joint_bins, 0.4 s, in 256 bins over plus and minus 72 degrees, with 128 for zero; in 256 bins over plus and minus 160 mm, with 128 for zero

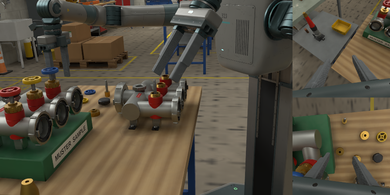R joints 91 37 -78 71 -94 102 87, 728 -316 197, 0 0 -100, -80 -60 0, 72. L joints 122 58 -103 132 75 -80 -102, 584 277 312, 61 1 -79, 3 -100 0, 70. Torso joints 683. Base. Camera 950 925 513, -40 -85 -33, -89 45 -6

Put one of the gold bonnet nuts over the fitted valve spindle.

118 129 129 134 123 122 212 144 128 128 128 128 128 128 128 139 128 128 128 128
